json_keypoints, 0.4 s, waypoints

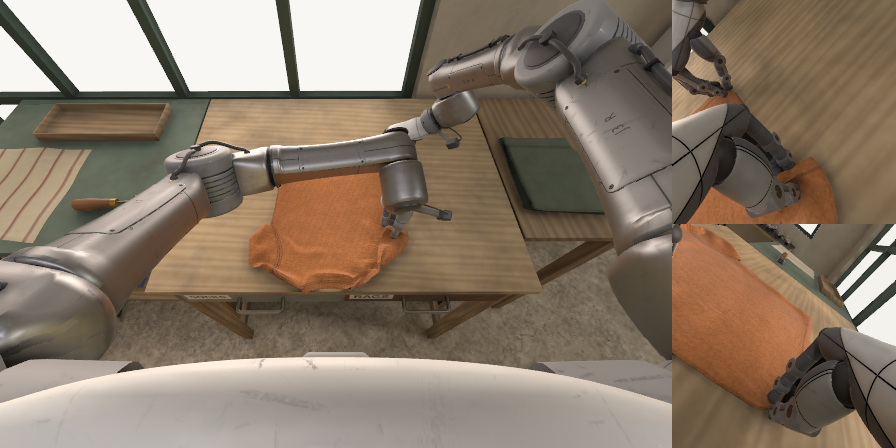R 708 -158 819, 1 12 -99, 7 99 12, 0, tips 17 40 134, 25 55 135, 7 58 135, -12 57 132. L 481 -148 822, -25 7 -97, -93 25 26, 9, tips 16 -36 134, 25 -60 136, 7 -63 136, -12 -63 132. Base. Head 0 59. Camera 125 -1 1446, 51 0 -86, 0 -100 0
{"right": {"points": [707.2, -172.6, 937.7, 707.1, -167.5, 817.3, 708.6, -147.7, 819.8], "thumb": [16.8, 40.3, 134.4], "index": [25.4, 54.8, 135.4], "middle": [6.6, 58.1, 135.2], "ring": [-11.7, 56.9, 131.8]}, "left": {"points": [510.7, -155.8, 938.3, 467.2, -144.0, 826.1, 494.2, -151.3, 818.6], "thumb": [16.2, -36.1, 134.3], "index": [24.6, -59.8, 136.2], "middle": [6.5, -62.7, 135.6], "ring": [-11.6, -63.2, 131.6]}, "base": [0.0, 0.0, 0.000], "head": [0.001, 1.028]}

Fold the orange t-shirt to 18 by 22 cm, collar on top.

{"right": {"points": [707.4, -170.5, 938.0, 707.4, -165.4, 817.7, 708.9, -145.7, 820.1], "thumb": [17.8, 47.5, 135.1], "index": [25.2, 51.2, 134.4], "middle": [6.7, 51.2, 135.6], "ring": [-11.7, 50.9, 131.8]}, "left": {"points": [510.8, -155.7, 938.3, 471.5, -145.1, 824.9, 490.2, -150.1, 819.8], "thumb": [17.3, -42.0, 134.4], "index": [24.7, -51.6, 134.9], "middle": [6.6, -53.1, 135.9], "ring": [-11.6, -53.2, 131.7]}}
